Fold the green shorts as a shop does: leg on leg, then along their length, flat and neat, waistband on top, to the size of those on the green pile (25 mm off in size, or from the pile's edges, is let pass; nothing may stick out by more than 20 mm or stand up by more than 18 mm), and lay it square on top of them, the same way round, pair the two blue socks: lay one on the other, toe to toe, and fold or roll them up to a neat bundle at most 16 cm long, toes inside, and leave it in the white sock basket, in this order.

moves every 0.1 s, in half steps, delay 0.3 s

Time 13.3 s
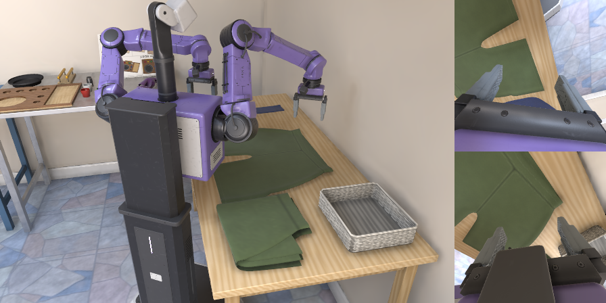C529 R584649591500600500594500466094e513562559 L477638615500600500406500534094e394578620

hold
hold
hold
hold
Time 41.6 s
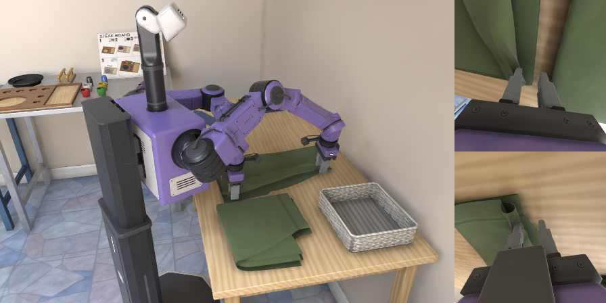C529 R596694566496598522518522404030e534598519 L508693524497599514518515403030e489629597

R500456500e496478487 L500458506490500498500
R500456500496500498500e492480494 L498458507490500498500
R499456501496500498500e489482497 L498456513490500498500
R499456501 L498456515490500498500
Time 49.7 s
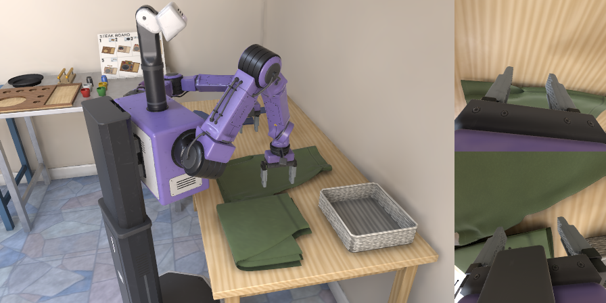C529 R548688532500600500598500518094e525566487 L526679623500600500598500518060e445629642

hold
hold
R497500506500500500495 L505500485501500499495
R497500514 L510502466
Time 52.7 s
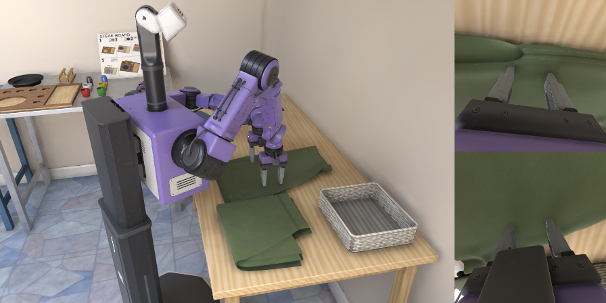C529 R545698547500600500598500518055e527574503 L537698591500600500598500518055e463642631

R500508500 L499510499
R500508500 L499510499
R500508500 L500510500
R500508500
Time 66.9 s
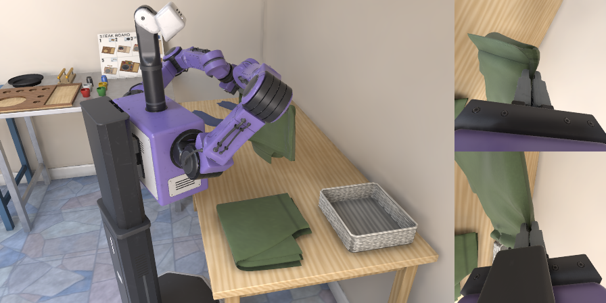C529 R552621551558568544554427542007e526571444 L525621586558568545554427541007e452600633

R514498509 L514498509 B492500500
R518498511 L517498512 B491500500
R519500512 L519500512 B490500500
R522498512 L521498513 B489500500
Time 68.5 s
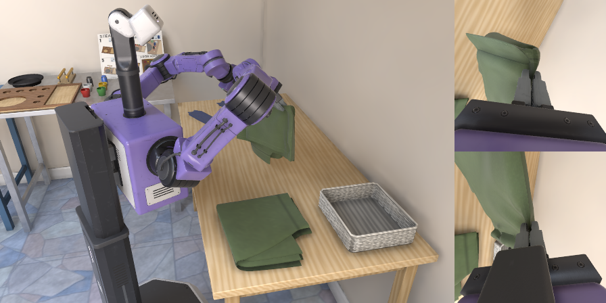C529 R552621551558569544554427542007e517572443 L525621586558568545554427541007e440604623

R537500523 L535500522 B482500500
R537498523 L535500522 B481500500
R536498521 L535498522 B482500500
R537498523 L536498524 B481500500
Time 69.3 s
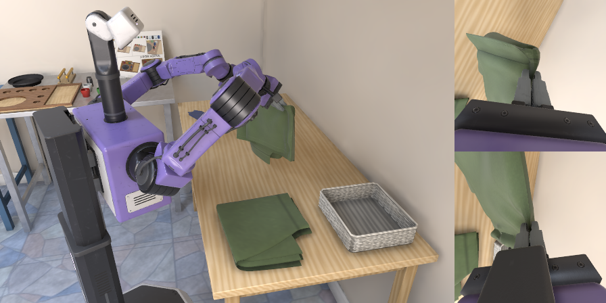C529 R552621551558569544554427542007e509573444 L525621586558568545554427541007e432607614

R537498523e513510526 L536498524 B481500500
R535498522 L536498524 B482500500
R536498524 L536498524 B482500500
R537500523 L536500524 B482500500
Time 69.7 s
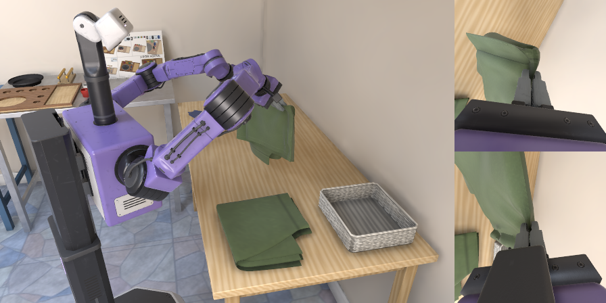C529 R552621551558569544554427542007e505575444 L525622586558568545555427541007e428609608

R537500523 L535498522 B482500500
R535498520 L533498521 B483500500
R533498521 L533498521 B483500500
R532498520 L533498521 B484500500
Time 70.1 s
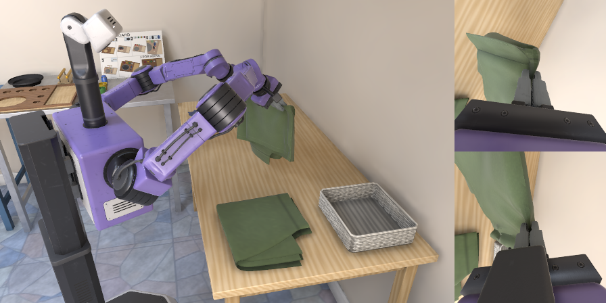C529 R552621551558569544554427542007e501577445 L525622586558568545555427541007e424610603

R532498520 L533498521 B484500500
R530498518 L529498519 B485500500
R530498518 L528498518 B485500500
R528498518e512518524 L528498518 B486500500
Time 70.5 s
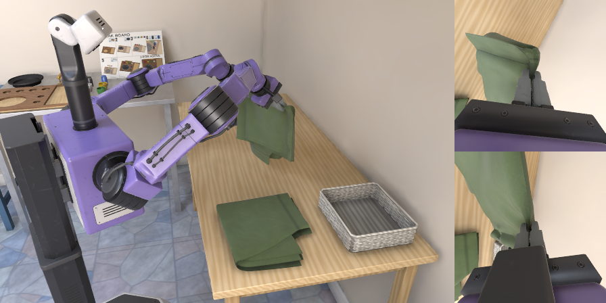C529 R552621551558569544554427542007e496579446 L525621586558568545555427541007e421610597

R528498518 L526498517 B486500500
R526500517 L526498517 B487500500
R525498515 L525498515 B488500500
R521496513 L522498515 B489500500
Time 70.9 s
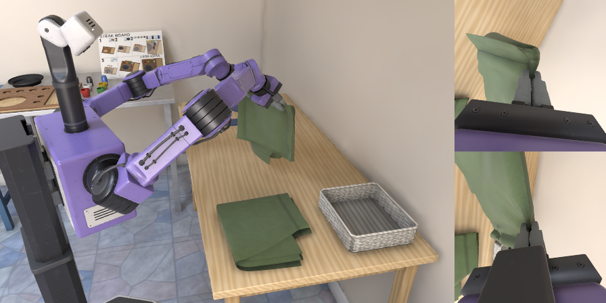C529 R552621551558569544554427542007e493581447 L525621586558568545555427541007e419611591

R521498513 L521498513 B489500500
R519500512 L518498511 B490500500
R518498511 L515498510 B491500500
R517498509 L515498510 B492500500
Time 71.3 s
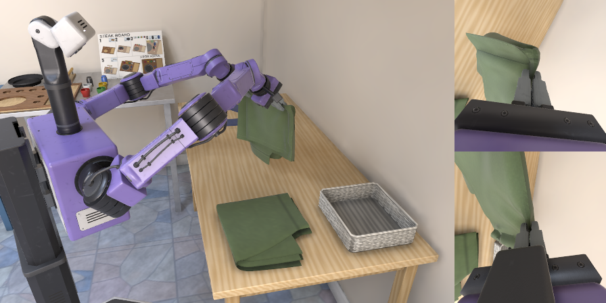C529 R552621551558569544554427542007e490583448 L525621586558568545555427541007e418611586

R514500509 L514500509 B493500500
R512498508 L512498508 B494500500
R511498506 L510498507 B495500500
R508498506 L508498506 B496500500
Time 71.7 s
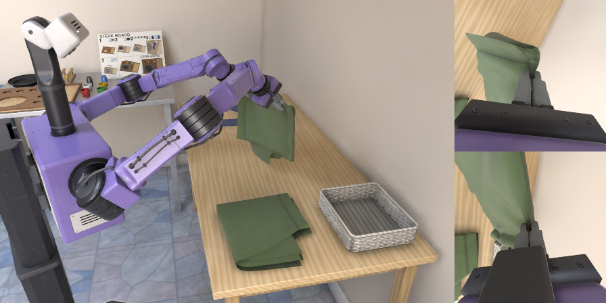C529 R552621551558569544554427542007e487585449 L525621586558568545554427541007e416611582

R506498503 L507498504 B497500500
R503498503
B499500500
R501498501
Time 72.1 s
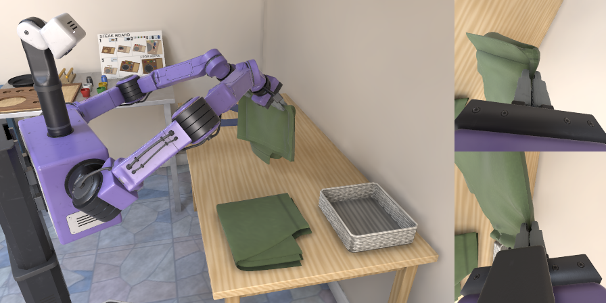C529 R552621551558569544554427542007e486586450 L525621586558568545554427541007e416611579

hold
hold
hold
hold
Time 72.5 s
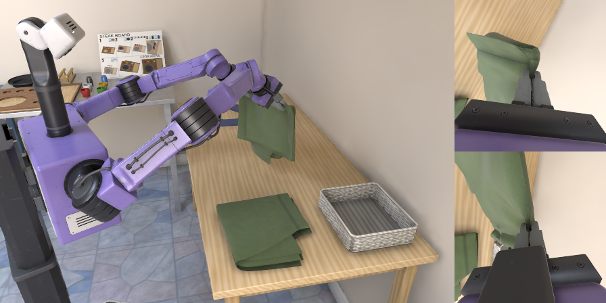C529 R552621551558568544554427542007e485587450 L525622586558568545554427541007e416611578

B500500498
B500500489
B500500474
R500498494 L502498496 B500500457
L503498492 B500500443
R502498490 B500500432
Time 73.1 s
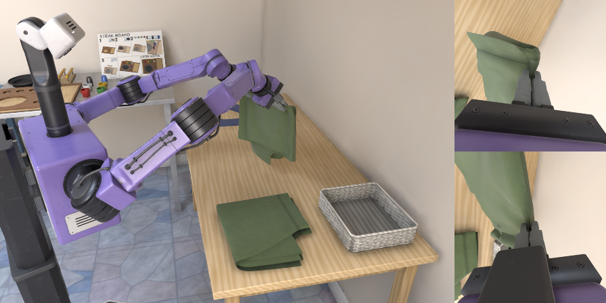C529 R553621549559568543555427541007e485587450 L527622584559568544555427540007e416611578

R500498494 L500498494 B500500426
B500500424
R499498499 L499498499 B500500426
B500500432
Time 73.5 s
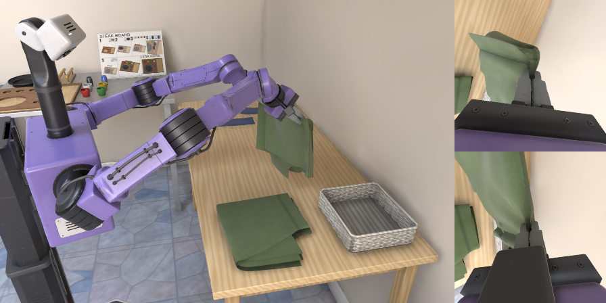C529 R564621518565568533561427532007e480587434 L543622558565568533561427531007e431611571

B500500442
R497498503 B500500456
R497498506 L497498506 B500500472
hold
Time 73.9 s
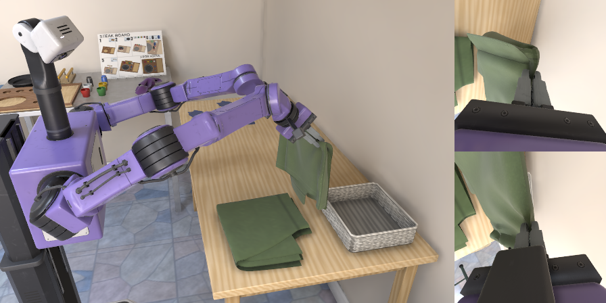C529 R569621480570568520566427519007e470587414 L557622523570568520566427518007e450611558

R500498508 L498498510
L498498507
hold
hold
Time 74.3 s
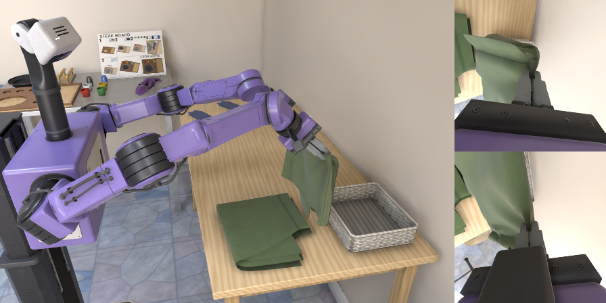C529 R569621467571568515567427515007e464587406 L560622510572568515567427513007e458611551

hold
hold
hold
hold
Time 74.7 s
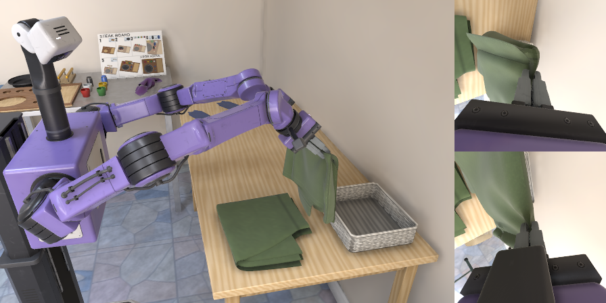C529 R569621468571568515567427515007e465587407 L560622512572568515567427514007e457611552

hold
hold
hold
hold
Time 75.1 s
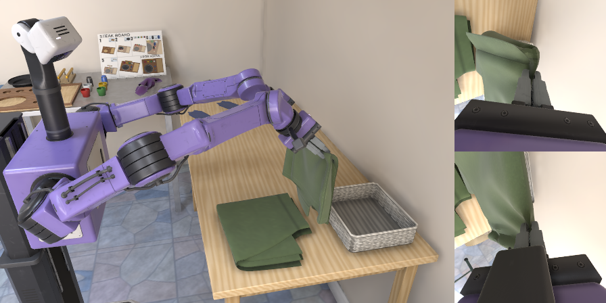C529 R569621468571568515567427515007e465587407 L560622512572568515567427514007e457611552

hold
hold
hold
hold
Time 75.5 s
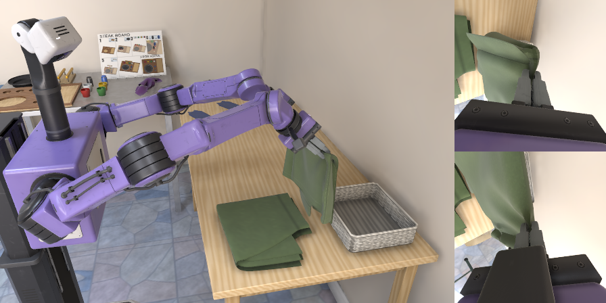C529 R569621468571568515567427515007e465587407 L560621512572568515567427514007e457611552

hold
hold
hold
hold
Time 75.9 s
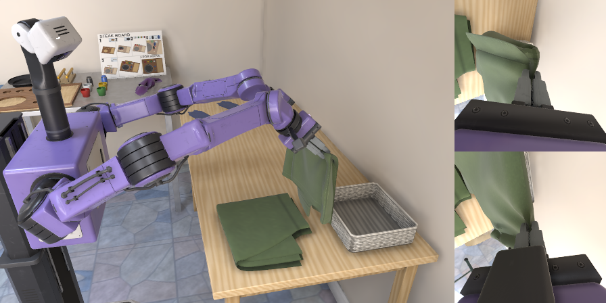C529 R569621468571568515567427515007e465587407 L560621511572568515567427514007e457611552

hold
hold
hold
hold
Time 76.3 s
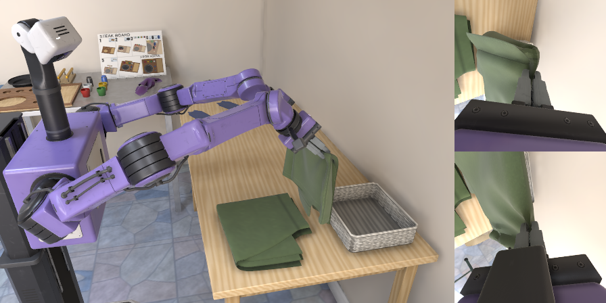C529 R569621468571568515567427515007e465587407 L560621511572568515567427514007e457611552

hold
hold
hold
hold
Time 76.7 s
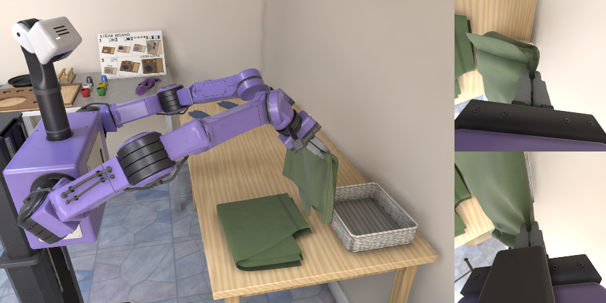C529 R569621468571568515567427515007e465587407 L560621511572568515567427514007e457611552

hold
hold
hold
hold
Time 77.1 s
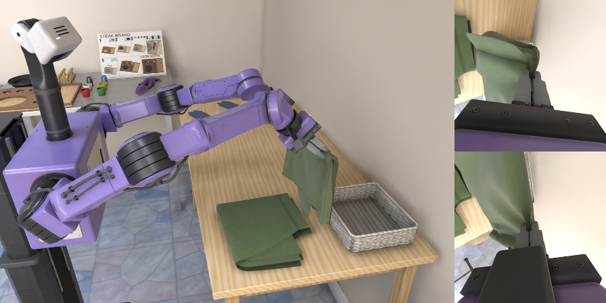C529 R569621468571568515567427515007e465587407 L560621512572568515567427514007e457611552

hold
hold
hold
hold
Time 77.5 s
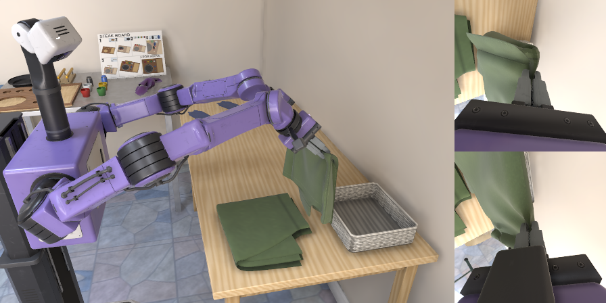C529 R569621468571568515567427515007e465587407 L560621512572568515567427514007e457611552

hold
R507504502 L507504502
R517510503501500499500 L517510503
R528520507 L527520505500498497500
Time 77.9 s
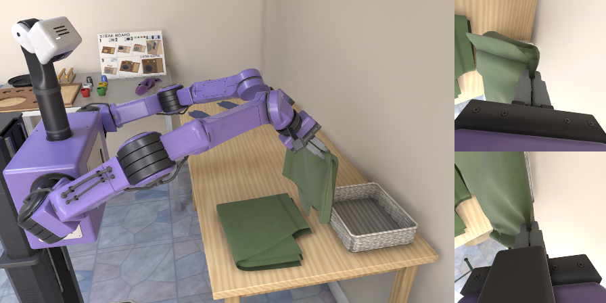C529 R569621468571568515567427515007e465587407 L560621512572568515567427514007e457611552

R534530507502500496500 L531528507
R528536507 L525536507502498496500
R515540505502500496500 L515538505502500496500
R503544503503500494500 L503542500500500494500
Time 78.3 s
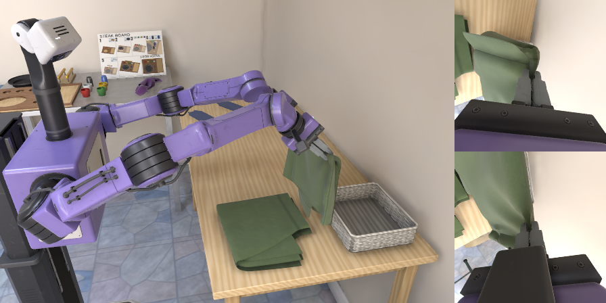C529 R572623469572568515567427515007e466588408 L563623512572568515566426514007e458612550

R494548500502500493500 L494548500500500494500
R490550498502500493500 L490550498500500494500
R487550495500500494500e499502482 L487552498502500493500
R483550497502500496500 L483548497
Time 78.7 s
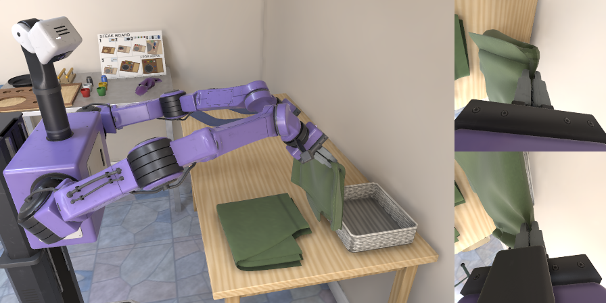C529 R575630470573566516565425514007e468591410 L565630513573566516565425514007e459616550

R479548495502500496500 L479548495502500496500
R475546493502500496500 L475544493502500496500
R472540493500500494500 L470542495502500496500
R466536493500500494500 L468536495500500494500
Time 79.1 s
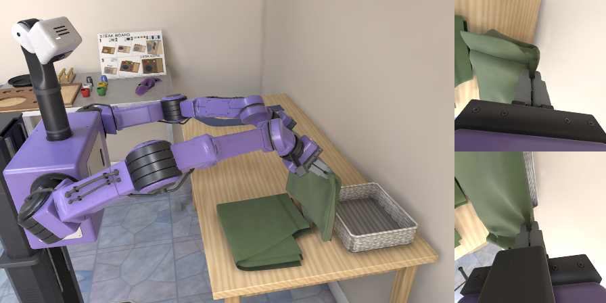C529 R573639469575564517562423514007e468591407 L563639512576563517562423514007e458621554

R462534494 L463534493
R458528493502500496500 L459530491502500496500
R456528491 L456526491502500496500
R455524490502502496500e488490476 L454526491
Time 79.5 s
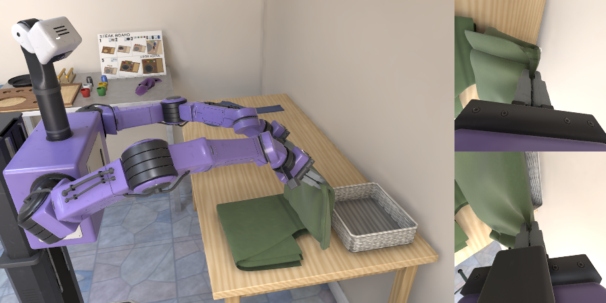C529 R568646468577561517560421514007e466590405 L559646511577561517560421514007e457625559

R454526491 L452526493502500496500
R454526491502500496500 L454526491
R455528493502500496500 L455528493502500496500
R456530491 L456528491
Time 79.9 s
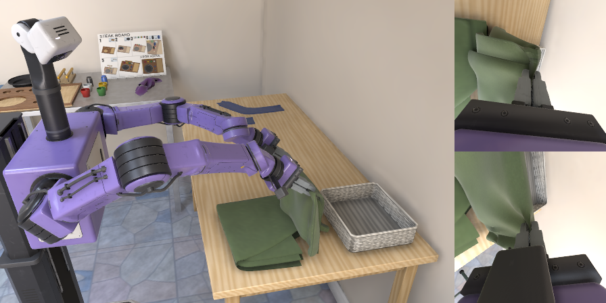C529 R561651467578560517558420513007e464587402 L552651510578560517558420513007e455627564

R458530493500500497500 L458530493502500496500
R458530493502500496500 L459530491
R459530491500500494500 L459532491502500496500
R459530491 L459530491
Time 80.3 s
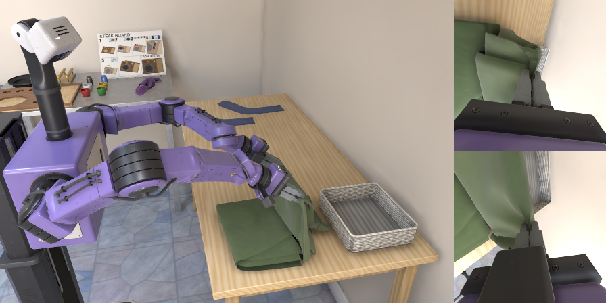C529 R554656465580558518556418512007e463586397 L544655508580558518556418513007e454629568

R459530491502500496500 L459532491502500496500
R466526493 L466526493
R473522495500500497500 L475522496500500497500
R485512498 L485512498
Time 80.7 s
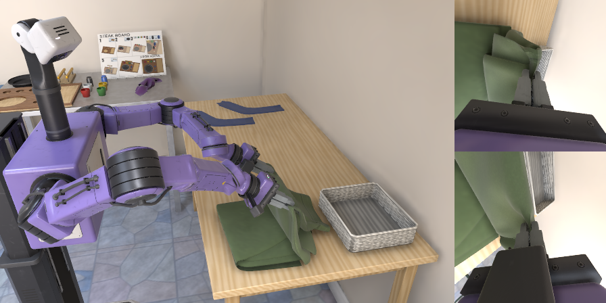C529 R547661464581556518554417512007e462588394 L537661507581556518555417512007e452631570

R493506498
hold
hold
hold
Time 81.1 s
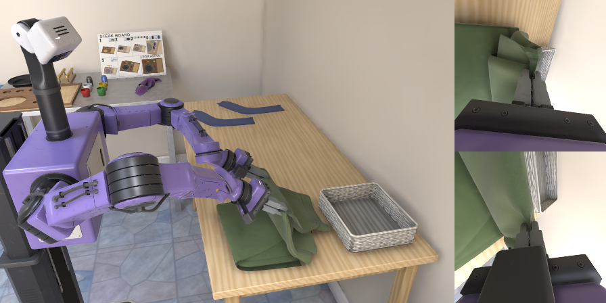C529 R543664463582554518553416512007e462589391 L533664506582555518553416512007e451632571

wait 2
R492502500501500499500 L493504498500500497500
R483508497 L483508497
R470516495502500496500 L472516493502500496500
R463522493 L463522493502500496500
R459528491500502494500 L459526491502500496500
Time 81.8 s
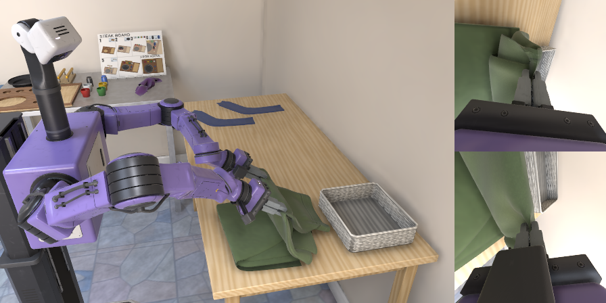C529 R542664463582554518553416512007e462589391 L533665506582554518553416512007e451632571

R456530491500502494500 L458528493502500496500
R456530491 L458528493502500496500
R456530491503500494500 L458530493503500494500
R459530491503500494500 L458532493502500493500
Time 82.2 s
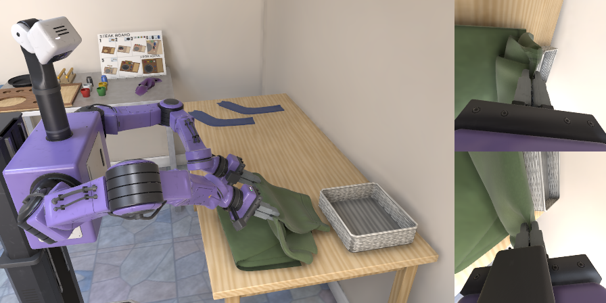C529 R536668461583552518551415511007e462591389 L527668504583552518551415511007e451633572

R459534491503500494500e508530482 L459532491
R462532492500500494500e509530486 L461534493500500494500
R461534493500500494500 L461534493502500496500
R461534493500500494500 L461536493502500496500
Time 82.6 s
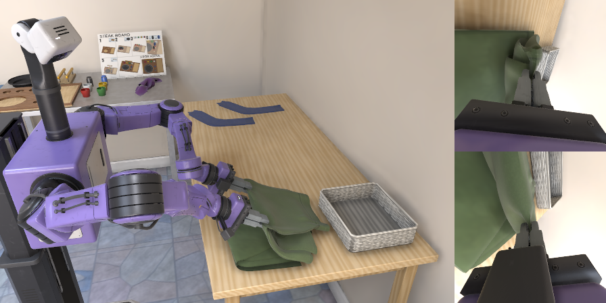C529 R529673460585550519549413510007e463594386 L520673503585549519548413510007e450634573

R461536493500500494500 L461534493503500494500
R461536493502500493500 L461536493502500493500e500520494
R463536493 L461534493e497530494
R463536493503500494500 L462536492500500494500e493544496
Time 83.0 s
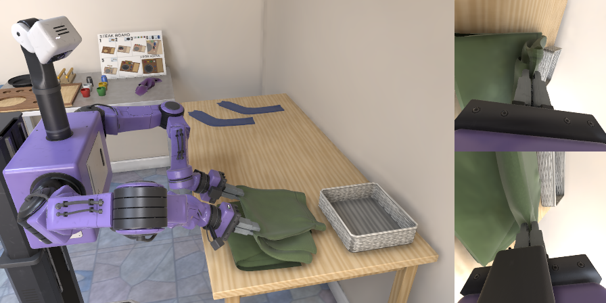C529 R523679458586547519546412510007e465599384 L514679502586547519546412510007e451636572

R463534493502500496500 L463536493500500494500
R468530495500500494500 L468530495
R473524495 L475524496502500496500
L485512498
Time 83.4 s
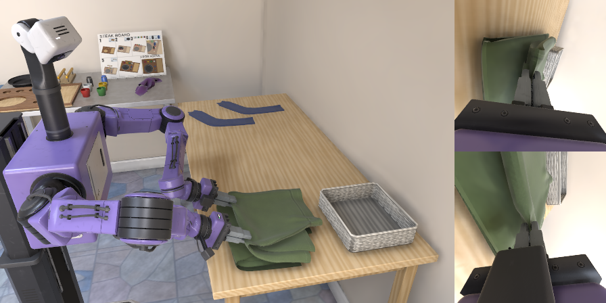C529 R517685457588544519543410509007e466605384 L507685500588544519543410509007e450640571

R493506498501500499500
hold
L499500499
hold
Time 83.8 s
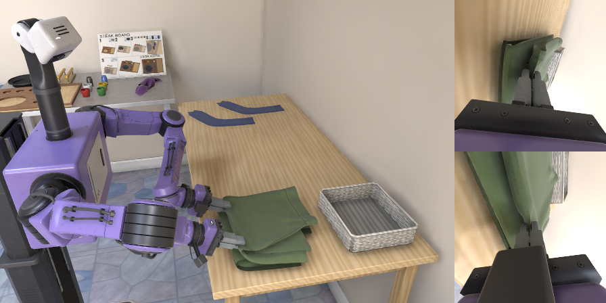C529 R513689456588542520541409509007e468609384 L503689500589542519541409509007e450644570

hold
R494502500 L494502500
R490504498 L489504500
R483506497 L483506497
R483504497500502500500 L483506497
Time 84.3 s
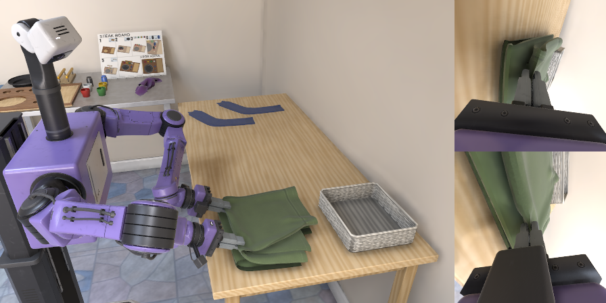C529 R513689456589542520541409509007e468609384 L503689499589542519541409509007e450644570

R487504498 L486504497
hold
L497500500
hold
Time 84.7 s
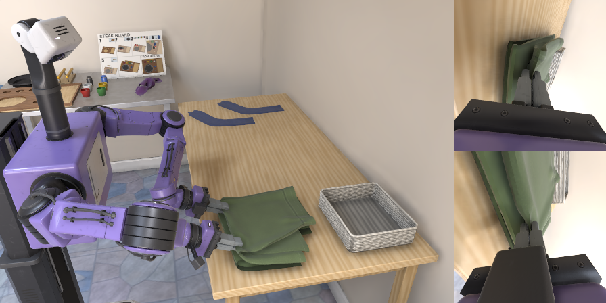C529 R511690456589542520541409509007e468610383 L501690499589542519541409509007e450644569

hold
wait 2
R499496499497500500515 L499496501500500500515
R499494499 L497494500
R499492499 L497492500
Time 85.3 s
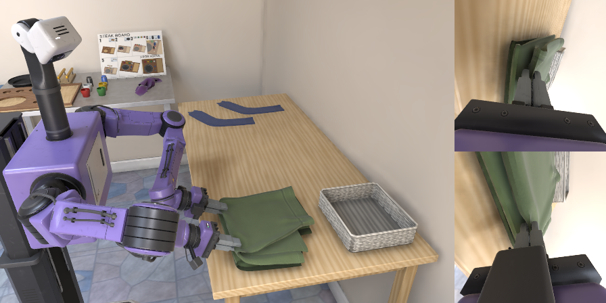C529 R510690456589542519541409508007e468611384 L501690499589542519541409509007e450644569

R499494499500498500500 L494498500500498503500
R492494497 L487498498
R480496496 L480498496
R469498493 L469498493
